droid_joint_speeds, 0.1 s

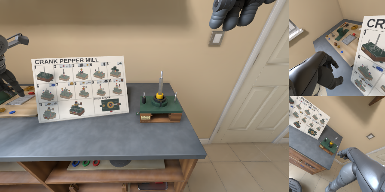R joints 169 27 -76 89 -61 115 -108, 303 -91 386, -3 0 -100, 100 0 -3, 96, tips 15 -12 123, 21 106 124, 4 106 125, -13 107 122, -28 104 102. L joints 125 58 -80 80 55 -114 88, 568 492 169, 17 -3 -99, -18 -98 0, 16, tips 15 -25 124, 15 -69 125, 6 -43 74, -10 -40 66, -22 -39 59. Torso joints 134. Base. Head 0 17. Camera 214 -2 368, 86 0 -52, 0 -100 0

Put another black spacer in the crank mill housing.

[0.00, 0.01, 0.00, 0.01, 0.00, 0.00, 0.00, 0.00, 0.000, 0.000, 0.000, 0.000, 0.000, 0.000, 0.000, 0.000, 0.000, 0.000, 0.000, 0.000, 0.000, 0.000, 0.000, 0.00, 0.00, 0.00, 0.01, 0.00, -0.01, 0.01, 0.83, 0.000, 0.000, 0.000, 0.000, 0.000, 0.000, 0.000, 0.000, 0.000, 0.000, 0.000, 0.000, 0.000, 0.000, 0.000, 0.000, 0.024, 0.119, -0.12, 0.00, 0.00]
